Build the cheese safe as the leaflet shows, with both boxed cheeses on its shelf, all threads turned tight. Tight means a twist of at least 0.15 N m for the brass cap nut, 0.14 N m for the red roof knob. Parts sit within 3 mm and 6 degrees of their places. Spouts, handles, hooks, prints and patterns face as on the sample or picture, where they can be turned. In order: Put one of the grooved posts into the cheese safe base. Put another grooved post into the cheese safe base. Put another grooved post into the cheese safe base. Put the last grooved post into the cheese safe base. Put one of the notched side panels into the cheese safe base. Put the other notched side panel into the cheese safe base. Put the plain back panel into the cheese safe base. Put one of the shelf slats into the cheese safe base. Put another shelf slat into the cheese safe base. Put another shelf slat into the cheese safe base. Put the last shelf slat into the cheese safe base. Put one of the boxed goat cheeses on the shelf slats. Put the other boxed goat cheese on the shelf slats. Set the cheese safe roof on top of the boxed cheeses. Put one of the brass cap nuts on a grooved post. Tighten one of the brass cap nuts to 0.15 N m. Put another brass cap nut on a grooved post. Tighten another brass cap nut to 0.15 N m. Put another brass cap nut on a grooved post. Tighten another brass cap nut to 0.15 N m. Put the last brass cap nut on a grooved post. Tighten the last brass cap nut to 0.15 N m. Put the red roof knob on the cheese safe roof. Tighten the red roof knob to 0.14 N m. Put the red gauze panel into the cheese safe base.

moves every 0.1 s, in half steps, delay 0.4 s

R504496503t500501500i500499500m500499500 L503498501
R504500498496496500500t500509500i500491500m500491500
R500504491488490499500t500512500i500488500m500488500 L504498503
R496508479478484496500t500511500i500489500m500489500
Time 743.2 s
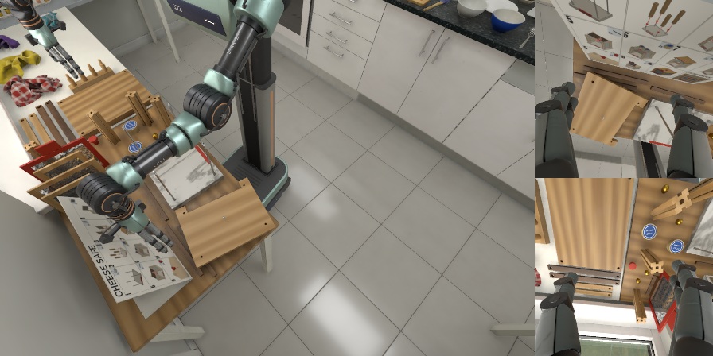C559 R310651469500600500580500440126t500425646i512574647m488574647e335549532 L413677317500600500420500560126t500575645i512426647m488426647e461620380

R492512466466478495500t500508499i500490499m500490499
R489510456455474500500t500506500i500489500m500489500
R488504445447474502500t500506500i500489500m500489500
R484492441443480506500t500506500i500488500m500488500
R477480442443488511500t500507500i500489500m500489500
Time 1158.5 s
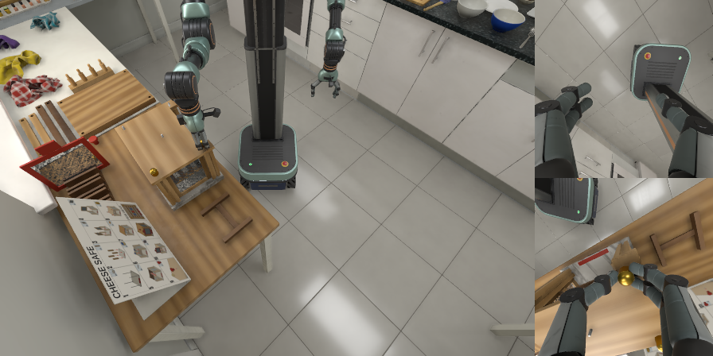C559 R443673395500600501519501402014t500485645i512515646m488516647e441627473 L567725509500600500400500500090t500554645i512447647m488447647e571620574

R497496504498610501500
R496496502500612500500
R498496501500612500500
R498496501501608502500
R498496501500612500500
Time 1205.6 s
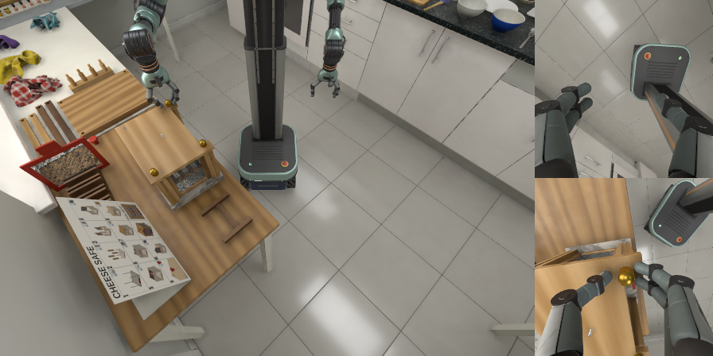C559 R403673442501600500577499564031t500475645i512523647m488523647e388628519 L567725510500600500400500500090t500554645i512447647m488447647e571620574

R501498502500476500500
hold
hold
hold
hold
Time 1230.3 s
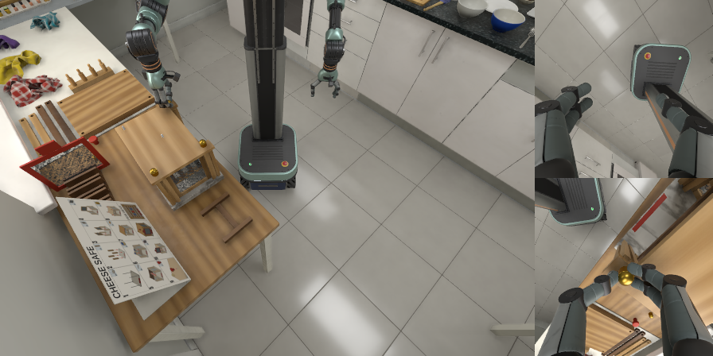C559 R404673443500600500493500400012t500485644i512513645m488516646e389628520 L567725510500600500400500500090t500554645i512447647m488447647e571620574

R501500502t500493500i500509500
Rt500495501i500508500
R501496502t500497501i500504500
R501482502
R496468502500498500500
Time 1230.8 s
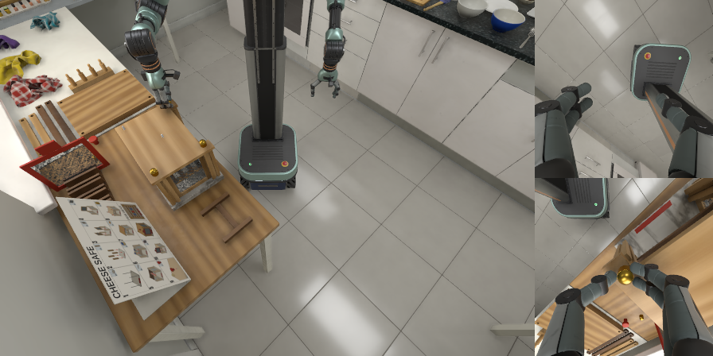C559 R404673443500600500505500400022t500481644i512518646m488520646e389628519 L567725510500600500400500500090t500554645i512447647m488447647e571620574

R473462505500486500500
R447470511500472500500
R423492516500462500500
R411514518500456500500
R407524520499454498500
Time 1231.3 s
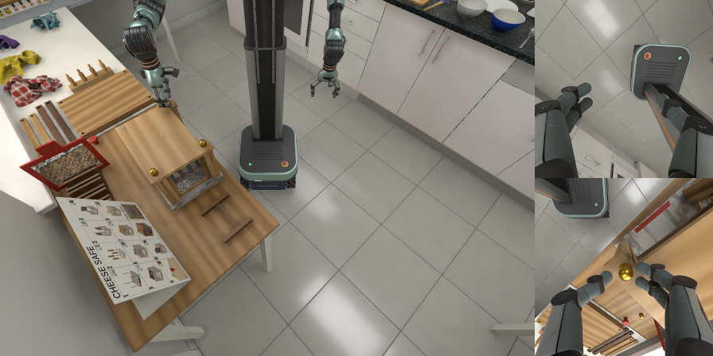C559 R403669443500600500505500400032t500475645i512524646m488524646e387626519 L567725510500600500400500500090t500554645i512447647m488447647e571620574

R408530517499454498500
R410532516500456500500
R410534516500456500500
R412536517498454501500
R412540517498454501500
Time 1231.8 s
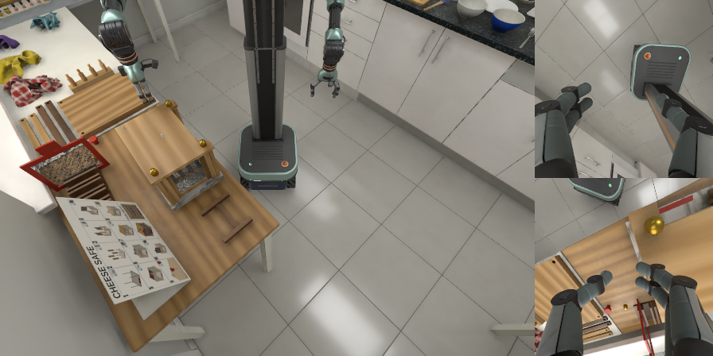C559 R383669447500600500540500408032t500475645i512524646m488524646e364600524 L567725510500600500400500500090t500554645i512447647m488447647e571620574

R417550517500454500500
R427558515500454500500
R442566514499456503500
R460566509499462503500
R482554505501470502500
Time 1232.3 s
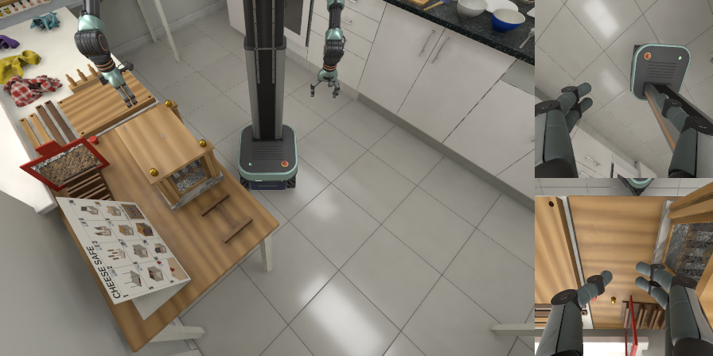C559 R357679452500600500574500433032t500475645i512524646m488524646e359588524 L567725510500600500400500500090t500554645i512447647m488447647e571620574

R496538502501480502500
R503518501499490503500
R503504501
hold
hold
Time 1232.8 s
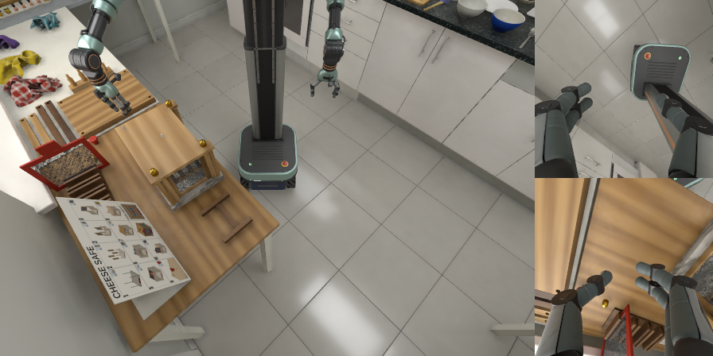C559 R343696455501600500593499464032t500475645i512524646m488524646e368606523 L567725510500600500400500500090t500554645i512447647m488447647e571620574

hold
hold
R502496499
hold
R502496499
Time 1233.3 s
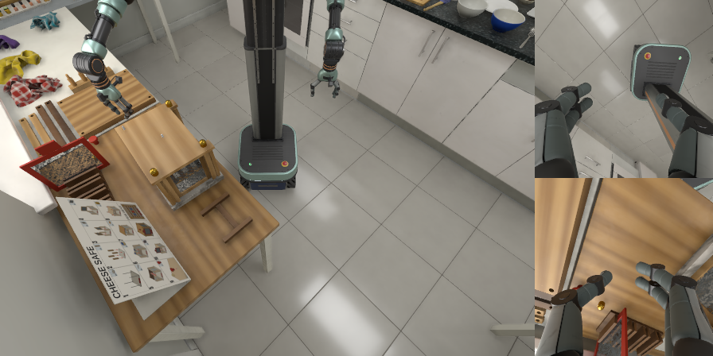C559 R343699455500600500595500468032t500475645i512524646m488524646e369608523 L567725510500600500400500500090t500554645i512447647m488447647e571620574

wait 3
B506498498
B516494494
B527490489
B537486485
B546483482
B554480479
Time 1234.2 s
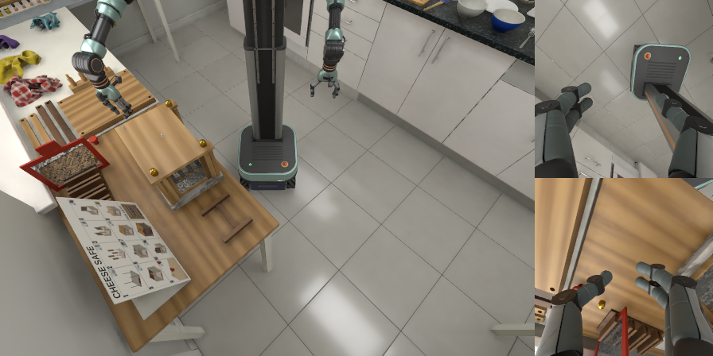C559 R342698455500600499595500468032t500475645i512524646m488524646e369608522 L566725508500600500400500500090t500554645i512447647m488447647e571620573

B557478477
B558478477
B560477476
B558478477
B555479478
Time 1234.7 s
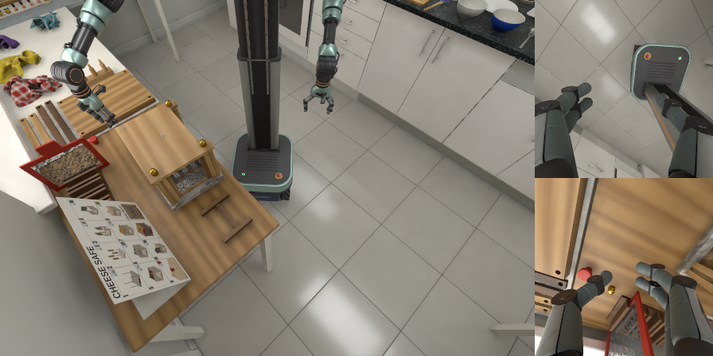C559 R328699440500600500592500462032t500475645i512524646m488524646e360609508 L555725479500600500400500507090t500554645i512447647m488447647e564621547

B549481480
B543484482
B534488486
B524491491
B512495495
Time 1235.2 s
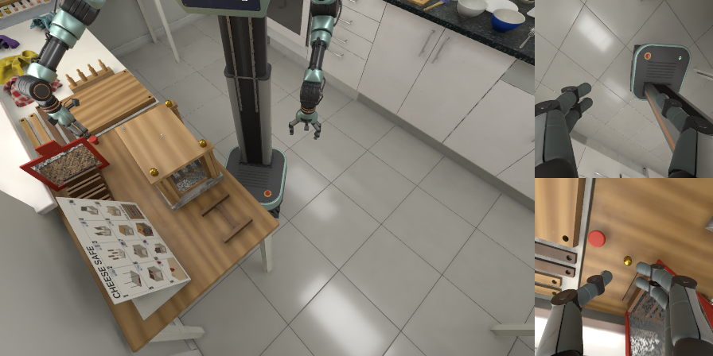C559 R306699424500600500589500454032t500475645i512524646m488524646e345608489 L536725443500600500401500515090t500554645i512447647m488447647e552620509

hold
hold
hold
hold
hold
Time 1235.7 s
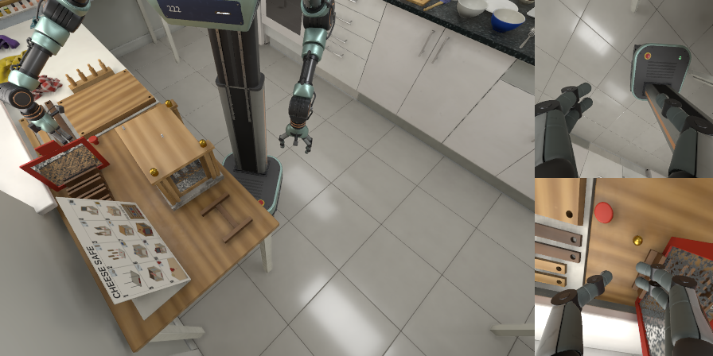C559 R297699417500600500587500450032t500475645i512524646m488524646e336608480 L527725427500600501402500519090t500554645i512447647m488447647e544620490

hold
hold
hold
hold
R510508502500494500500
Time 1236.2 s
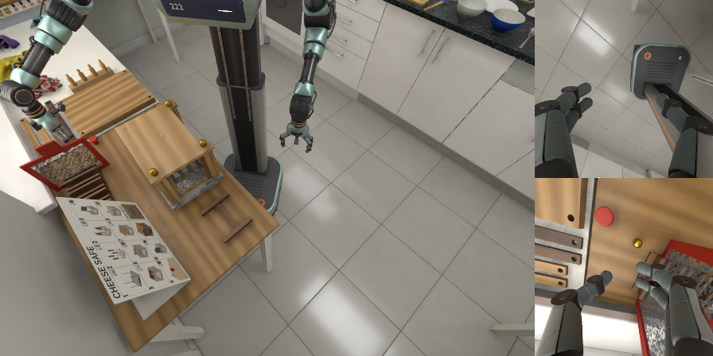C559 R297699418500600500587500450032t500475645i512524646m488524646e337608480 L528725428500600500402500519090t500554645i512447647m488447647e544620490

R517524503500484500500
R524540503500474500500
R530554505500468500500
R535560507500464500500
R532554506501466502500
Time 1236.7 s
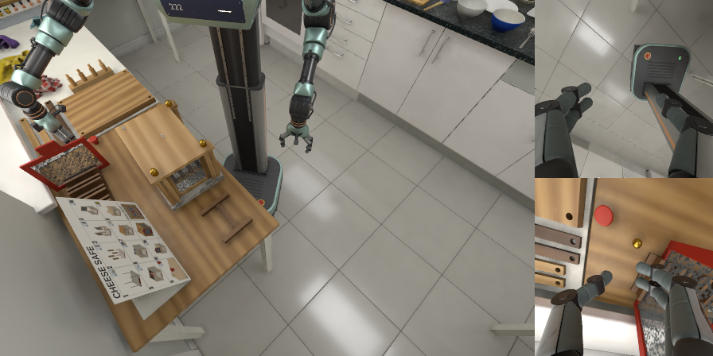C559 R298701418500600500589500453032t500475645i512524646m488524646e337609479 L528725428500600500402500519090t500554645i512447647m488447647e544620490

R527540504501472502500
R517524503500482500500
R510514502
R503504501500498500500
hold
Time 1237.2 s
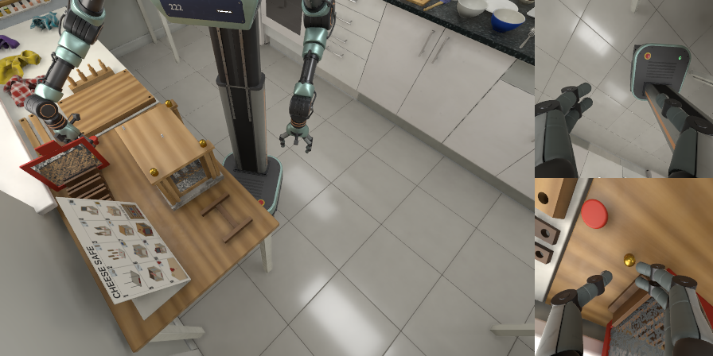C559 R306715420500600500598500482032t500475645i512524646m488524646e345619478 L528725428500600500402500519090t500554645i512447647m488447647e544620490

hold
R502512499498500501500t500503500i500497500m500497500
R502526499t500503499i500498500m500498500
R502536499t500511496i500492498m500492498
R500536500t500502500i500499500m500499500
R502530499t500508498i500494499m500494499
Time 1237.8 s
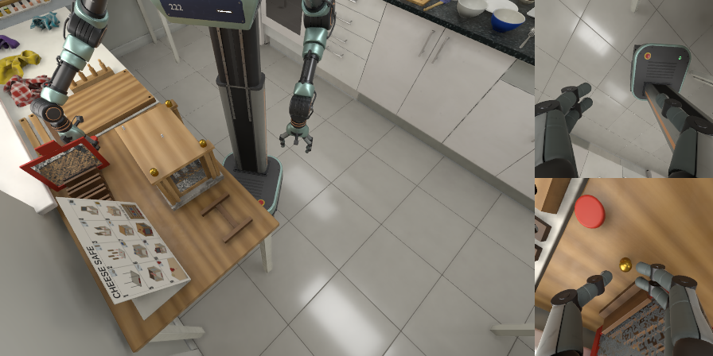C559 R307718420500600500599500488032t500475645i512524646m488524646e347621477 L528725428500600500402500519090t500554645i512447647m488447647e544620490

R502518499t500496502i500502501m500502501
Ri500501501
R503500501t500494502
Rt500498501
hold
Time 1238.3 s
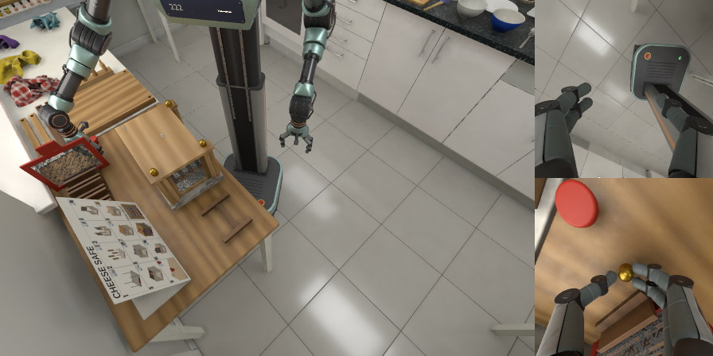C559 R307727420500600499599500488020t500482644i512520646m488519646e351625471 L528725428500600500402500519090t500554645i512447647m488447647e544620490

Rt500504500i500496500m500497500
R500500500t500505500i500495500m500496500
Rt500505500
R500500500t500501500i500499500m500499500
Rt500505498i500496499m500497499
Rt500511495i500491497m500492497
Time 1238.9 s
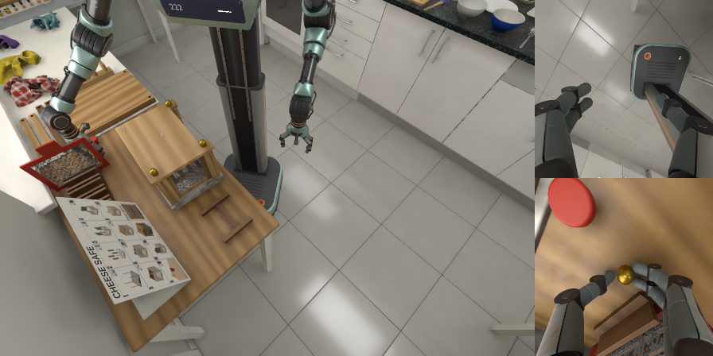C559 R308728420500600500599500488024t500479646i512520646m488520646e351625470 L528725428500600500402500519090t500554645i512447647m488447647e544620490

Rt500515493i500488495m500489496
hold
R503498501t500514494i500488495m500490496
R503494501t500515494i500487495m500489496
R498480501t500516493i500486495m500488496
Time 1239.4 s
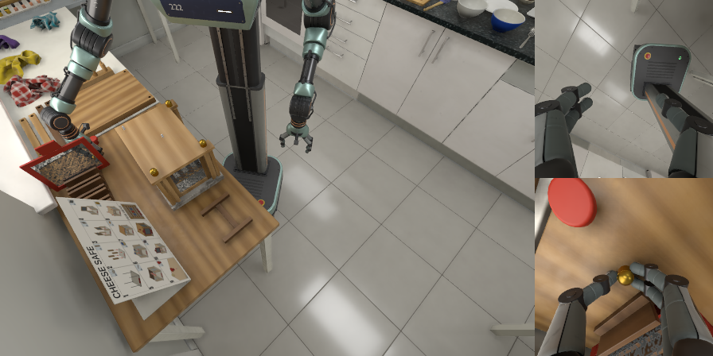C559 R307728420500600500599500488015t500484645i512516646m488516646e351626469 L528725428500600500402500519090t500554645i512447647m488447647e544620490

R494460501
R487434502499502503500
R485412505501500502500
R500400509507494496500
R523400515514488493500t500515494i500487495m500489496
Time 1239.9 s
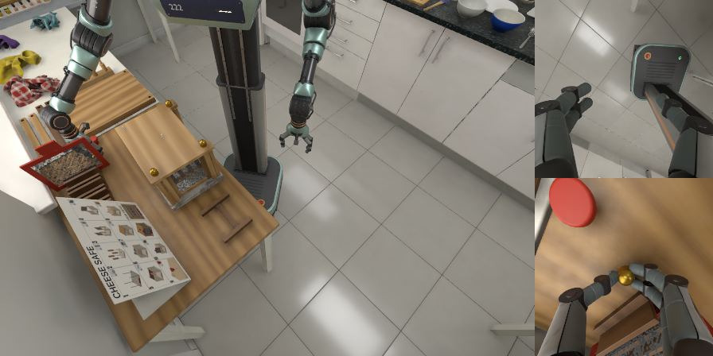C559 R307727420500600500599500488013t500485644i512515646m488515645e351625471 L528725428500600500402500519090t500554645i512447647m488447647e544620490

R540408527524478490500
R550416537533468486500
R555422528534462483500t500514494m500490496
R560424512529456483500
R566426489515454486500t500513495i500488496m500491497
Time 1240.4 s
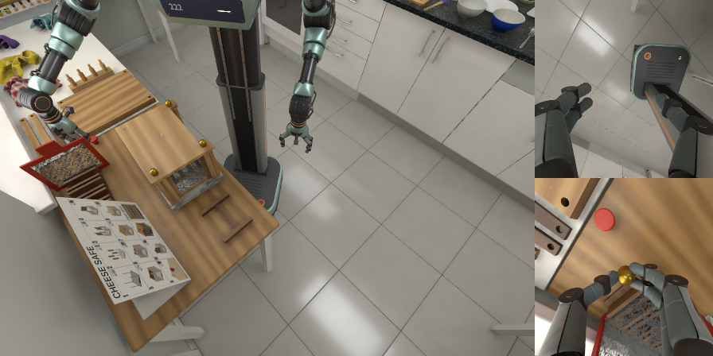C559 R307704422501600505600500492013t500485644i512515646m488515646e340612483 L528725428500600500402500519090t500554645i512447647m488447647e544620490

R571426468503454487500t500512495i500489496
R574430460495456489500
R579432456489456492500m500492497
R579436460486458494500
R580436464483460493500t500511496
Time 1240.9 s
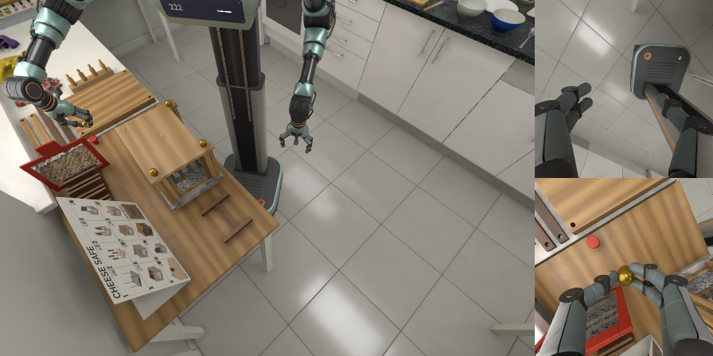C559 R322683427506595530595485527013t500485645i512515646m488515646e334604483 L528725428500600500402500519090t500554645i512447647m488447647e544620490

R586438470481460494500
R592444478479456493500i500490496
R596462485477454494500
R597482492475452495500
R575522498480462497500
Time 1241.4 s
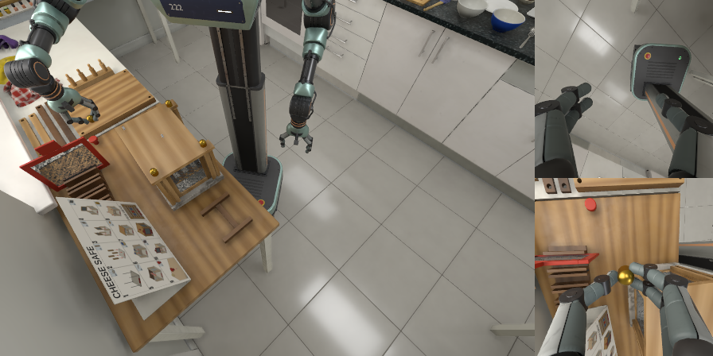C559 R343665415502598522575484564013t500485645i512515646m488515646e333603481 L528725428500600500402500519090t500554645i512447647m488447647e544620490

R554556504488474499500
R530558510496488500500
R514544511500496500500
R503522505
hold
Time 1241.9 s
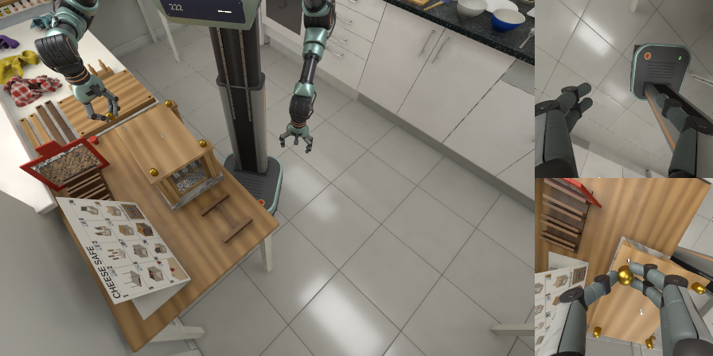C559 R367659411501600501541499591014t500485645i512515646m488515646e343614484 L528725428500600500402500519090t500554645i512447647m488447647e544620490

Rt500510496m500493498
hold
R500498500i500491497
R494500501m500493497
R487502502
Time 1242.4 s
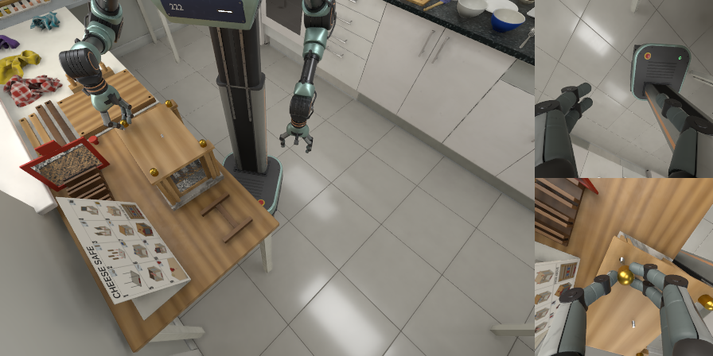C559 R371668413501600499536500593014t500485645i512515646m488515646e356625489 L528725428500600500402500519090t500554645i512447647m488447647e544620490

R486504503501500502500
R486504503
R491500500
hold
hold
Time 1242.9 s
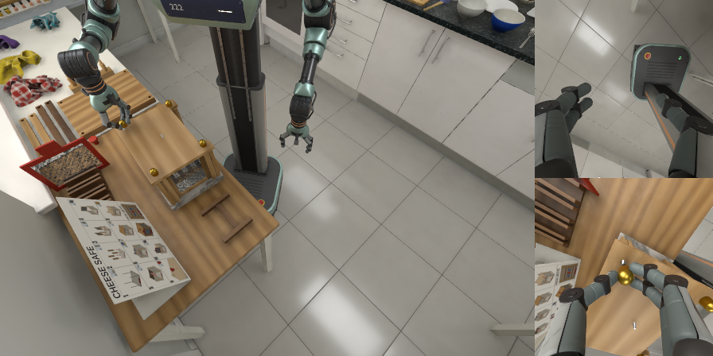C559 R370669413501600499536500593014t500485645i512515646m488515646e353622490 L528725428500600500402500519090t500554645i512447647m488447647e544620490

hold
hold
R501500502
hold
hold
hold
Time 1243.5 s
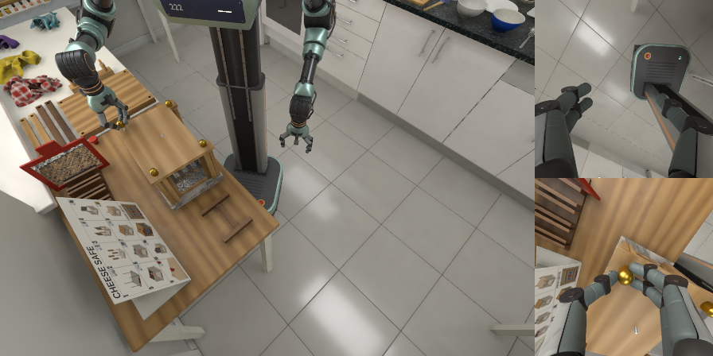C559 R368669413500600500536500593014t500485645i512515646m488515646e351621490 L528725428500600500402500519090t500554645i512447647m488447647e544620490

R500502500
R500504500
R503506501499500498500
R503508501
R500508500
R500508500
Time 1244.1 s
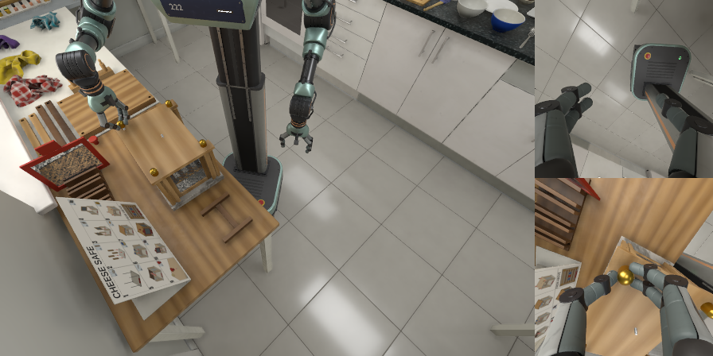C559 R367670413500600500536500593014t500485645i512515646m488515646e351621490 L528725428500600500402500519090t500554645i512447647m488447647e544620490

R500506500
hold
R500498500t500511496i500490496
hold
hold
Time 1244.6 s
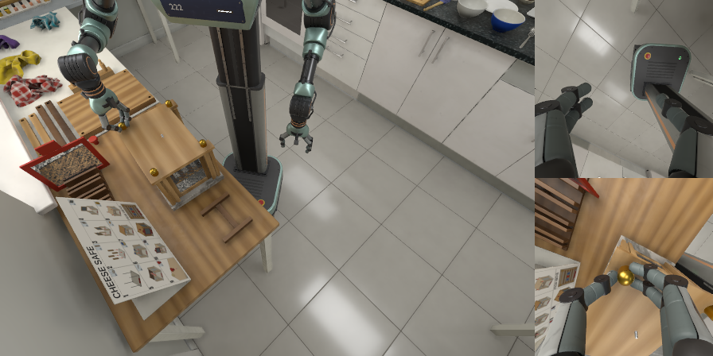C559 R368672413501600499536500593014t500485645i512515646m488515645e353621491 L528725428500600500402500519090t500554645i512447647m488447647e544620490

hold
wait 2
R498500501500544500500
R498500501500586500500
R498500501500600500500
R498500501500604500500
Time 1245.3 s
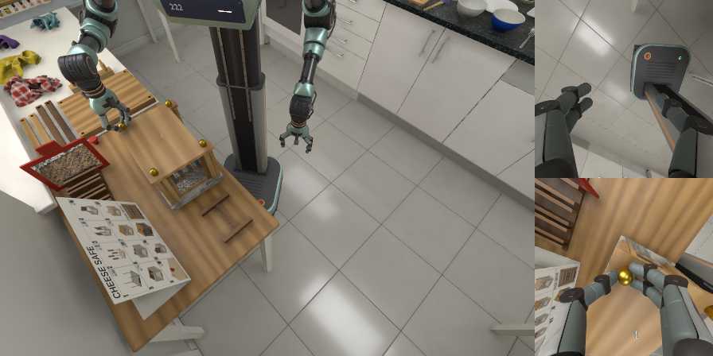C559 R368672413501600499536500593014t500485645i512515646m488515645e353621491 L528725428500600500402500519090t500554645i512447647m488447647e544620490

R499500503500604500500
R499500503500606500500
R499500503502604499500
R499500503500602500500
R499500503500604500500
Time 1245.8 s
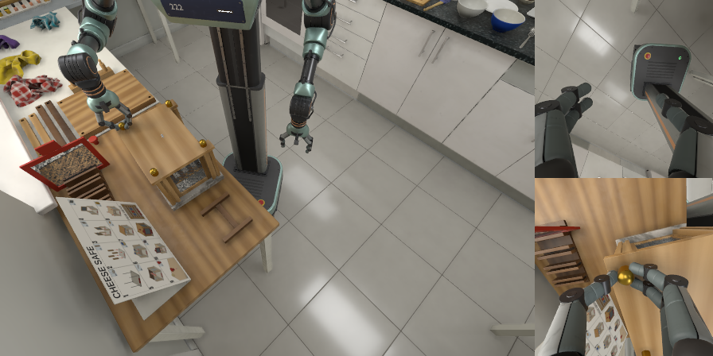C559 R367672413500600499592500539014t500485645i512515646m488515645e352621491 L528725428500600500402500519090t500554645i512447647m488447647e544620490

R501500502500604500500
R501500502500604500500
R501500502500602500500
R501500502500600500500
R501500502500604500500
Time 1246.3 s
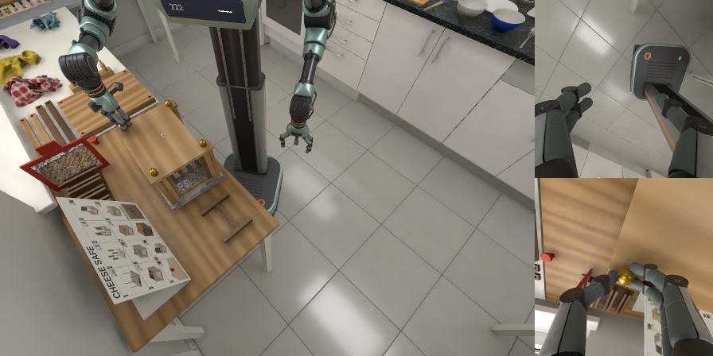C559 R367672414500600500584500445014t500485645i512515646m488515645e352620491 L528725428500600500402500519090t500554645i512447647m488447647e544620490

R501500502500602500500
R503500501500604500500
R502500499500604500500
R502500499500602500500
R502500499500604500500
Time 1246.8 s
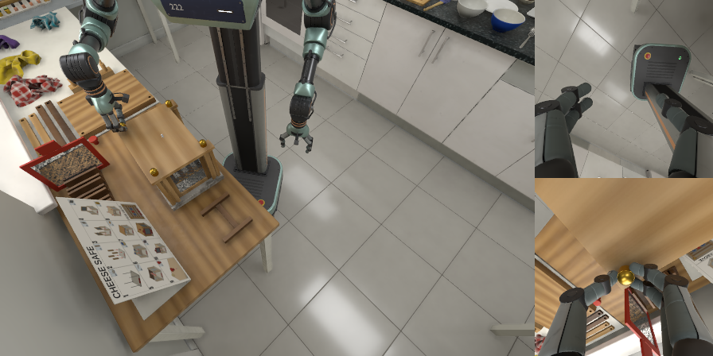C559 R368672414499600500502500400014t500485645i512516646m488515645e353621492 L528725428500600500402500519090t500554645i512447647m488447647e544620490

R502500499500604500500
R502500499500604500500
R500500500500604500500
R499500498500604500500
R499500498500606500500
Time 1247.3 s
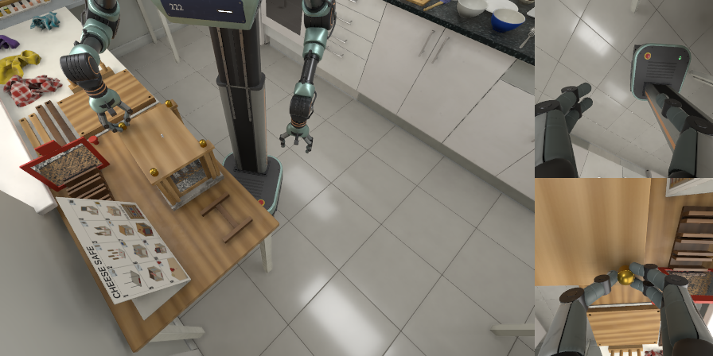C559 R368672414500600501419500442014t500485645i512515646m488515645e354622491 L528725428500600500402500519090t500554645i512447647m488447647e544620490

R499500498500606500500
R499500498500604500500
R499500498500604500500
R499500498500596500500
R500500500500560500500
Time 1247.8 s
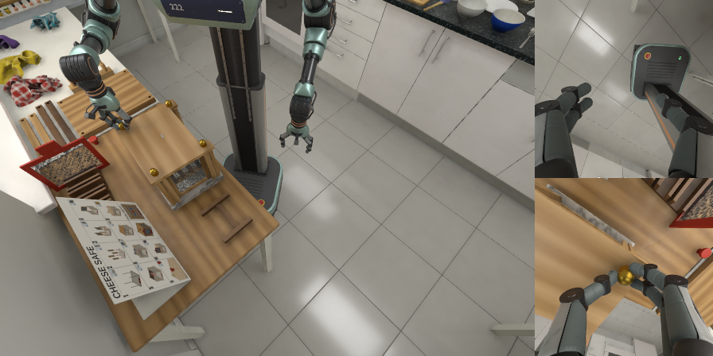C559 R368672413500600500406500535014t500485645i512515646m488515645e354623491 L528725428500600500402500519090t500554645i512447647m488447647e544620490

R500500500500522500500
hold
hold
R501500502500490500500t500509497i500492498m500495499
R501498502500478500500t500503499i500497499m500498500
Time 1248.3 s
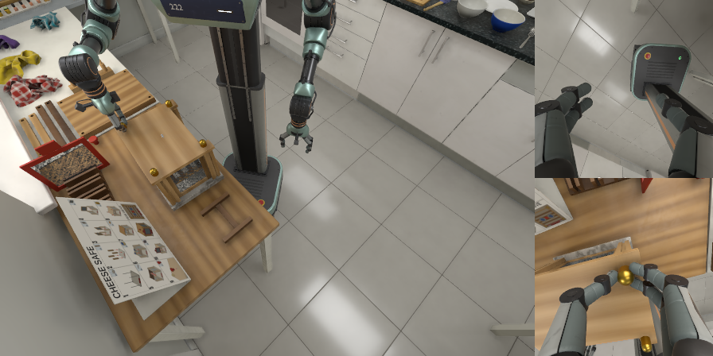C559 R368672413501600500456500590014t500485645i512515646m488515645e354623491 L528725428500600500402500519090t500554645i512447647m488447647e544620490

R501498502501444502500t500499500i500501500m500501500
R501500502501408502500t500498500i500502500m500502500
R501500502500394500500t500497500i500503500m500504500
R502500504500390500500t500496500i500504500m500504500
R502498504500392500500t500494500i500505500m500506500
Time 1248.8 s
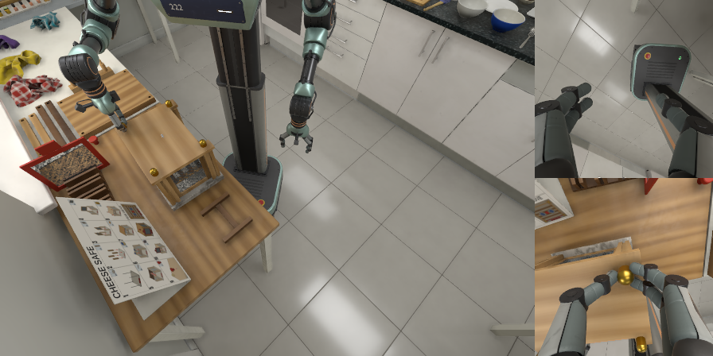C559 R368672413501600500445500583015t500484645i512516646m488515646e354622491 L528725428500600500402500519090t500554645i512447647m488447647e544620490

R501498502500390500500m500504500
R501498502500390500500m500503501
R501500502500390500500
R501500502500390500500
R498498501500388500500
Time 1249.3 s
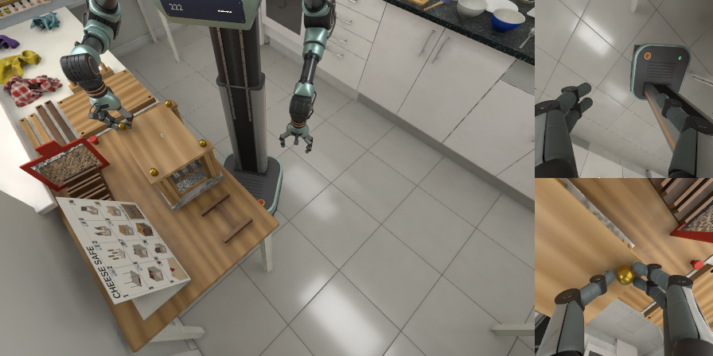C559 R368672414500600500400500499027t500478646i512521646m488521646e355623491 L528725428500600500402500519090t500554645i512447647m488447647e544620490

R498498501500390500500
R498498501500390500500
R498498501500392500500
R498500501500390500500
R500500500500390500500
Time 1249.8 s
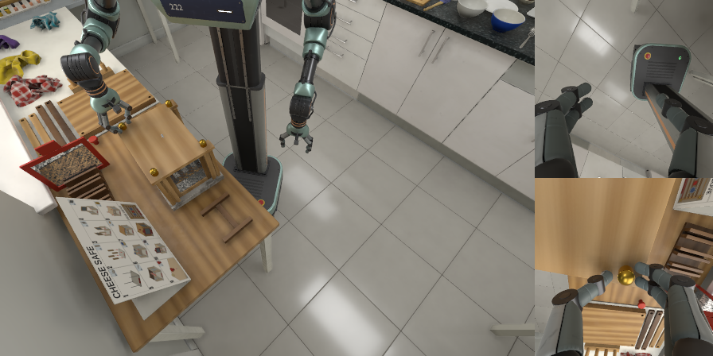C559 R368672414499600500450500413030t500476646i512523646m488523647e354622492 L528725428500600500402500519090t500554645i512447647m488447647e544620490

R499500498500388500500
R499498498500390500500
R499498498500392500500
R499498498500388500500
R499500498500392500500
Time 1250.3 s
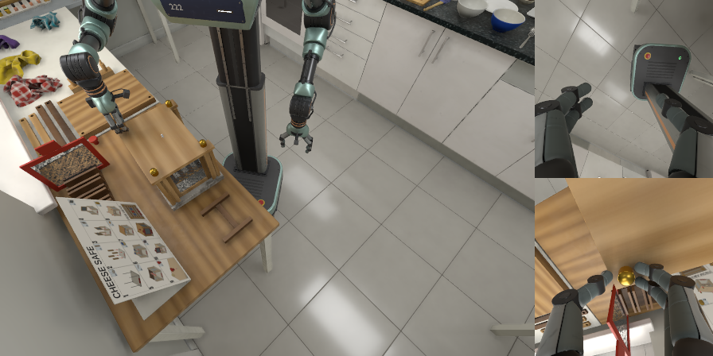C559 R368672414500600499549500413030t500476646i512523646m488523647e352620492 L528725428500600500402500519090t500554645i512447647m488447647e544620490

R499500498500390500500
R501498497500390500500
R502498499498390501500
R504498498498390501500
R504498498500388500500
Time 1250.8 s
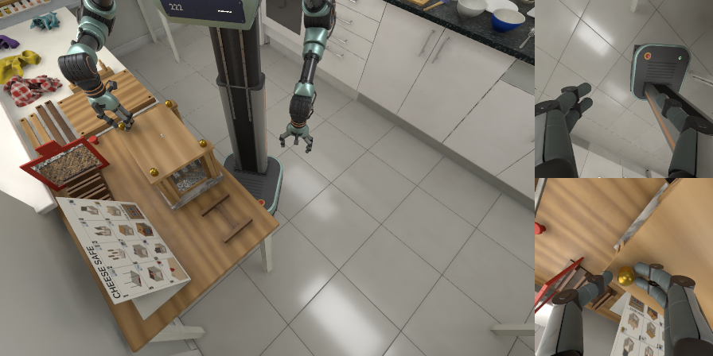C559 R367672414501600500600499497030t500476646i512523646m488523647e351620491 L528725428500600500402500519090t500554645i512447647m488447647e544620490

R504500498500392500500
R502500499500392500500
R502498499500398500500
R502498499500434500500
hold
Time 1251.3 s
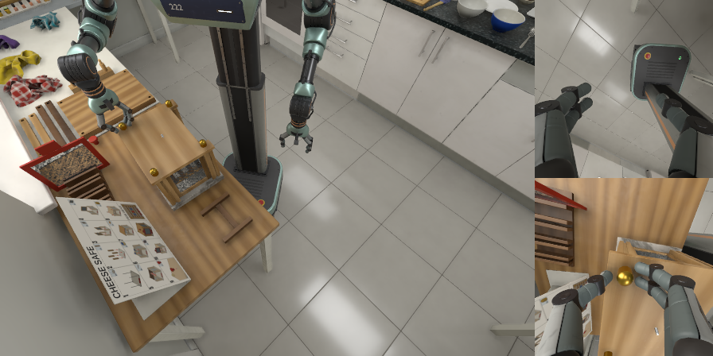C559 R367672413501600500553500585030t500476646i512523646m488523647e352621491 L528725428500600500402500519090t500554645i512447647m488447647e544620490

hold
hold
R501498502498502501500t500505500i500496500m500495500
R500498500498506501500
Rt500505500i500496500m500494500
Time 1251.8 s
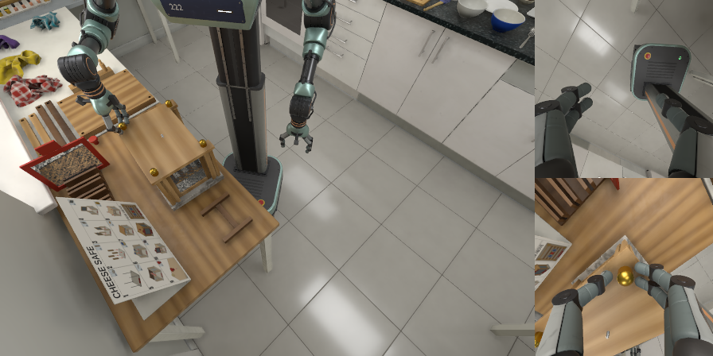C559 R368672413501600500497500600030t500476646i512523646m488523647e353622490 L528725428500600500402500519090t500554645i512447647m488447647e544620490

Rt500505500i500496500m500494500
Rt500504500i500496500m500496500
R501500502500508500500t500502499i500499500m500498499
R500500500500546500500t500507497i500496498m500494497
R500500500502586499500
R498498501500606500500t500506498
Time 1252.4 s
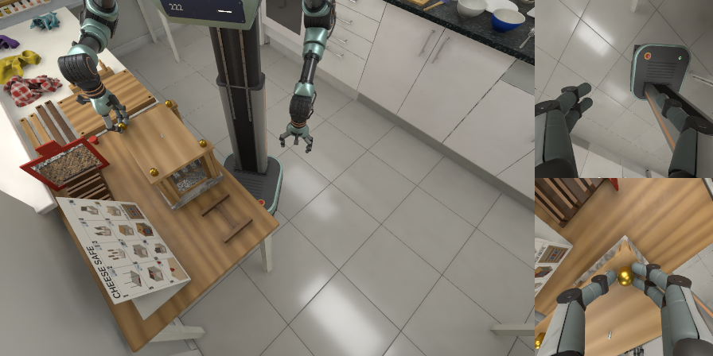C559 R368672413501600500500500600019t500482646i512518646m488517647e353622491 L528725428500600500402500519090t500554645i512447647m488447647e544620490

R498498501500610500500t500507497i500496499m500494498
R499498503500610500500t500510496i500494498m500491497
R499498503500612500500t500511496i500493498m500490497
R499498503500610500500t500513495i500491497m500489496
R499498503500610500500t500510496i500493498m500490497
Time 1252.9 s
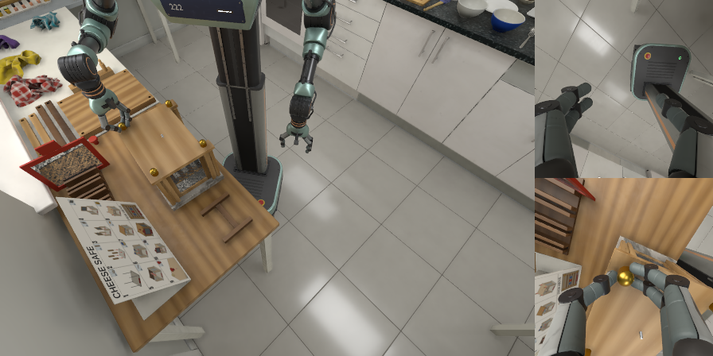C559 R367672413501600500551500586015t500484645i512516645m488516646e353621491 L528725428500600500402500519090t500554645i512447647m488447647e544620490

R501498502500612500500
R501498502500612500500t500509497i500494498m500491497
R502498504500612500500t500508497
R501498502500610500500
R501498502502610499500t500509496i500493497
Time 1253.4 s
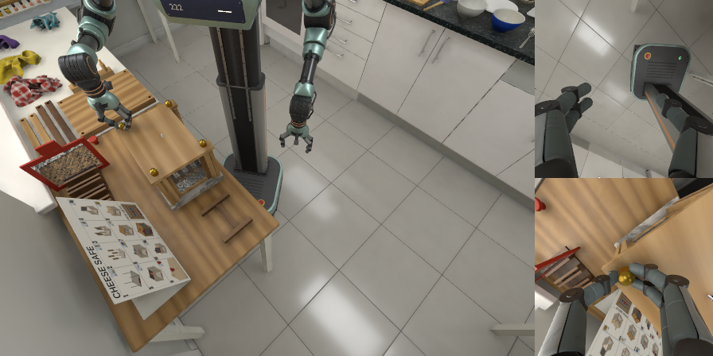C559 R367672414500600499600500500014t500485645i512516646m488516646e351620492 L528725428500600500402500519090t500554645i512447647m488447647e544620490

R503498501500612500500t500510495i500492497m500490496
R503498501500612500500t500511495i500491497m500489496
R503498501500610500500
R503498501500610500500t500508497i500495498m500492497
R502496499500612500500t500509496i500493497m500490496
